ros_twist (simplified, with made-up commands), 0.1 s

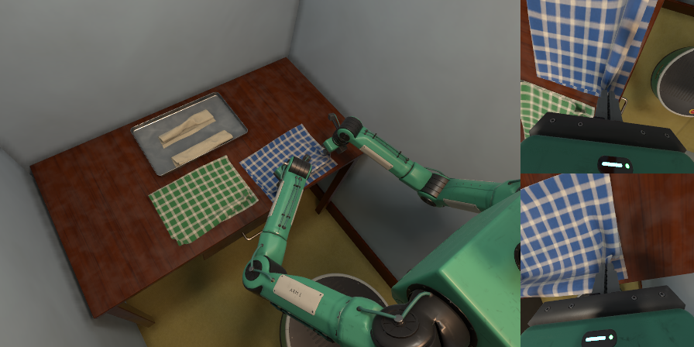R 643 -230 875, 21 0 -98, -2 -100 0, 3. L 611 35 874, 20 -1 -98, -97 -12 -20, 2. Base. Camera 248 516 1996, 36 -34 -87, -57 -82 9

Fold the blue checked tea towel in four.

right_twist: {linear: {x: -0.041, y: 0.000, z: -0.021}, angular: {x: -0.08, y: 0.13, z: 0.09}}
right_gripper: {position: 0.000}
left_twist: {linear: {x: -0.021, y: 0.005, z: -0.022}, angular: {x: 0.00, y: 0.05, z: 0.00}}
left_gripper: {position: 0.000}
cmd_vel: {linear: {x: 0.000, y: 0.000}, angular: {z: 0.00}}
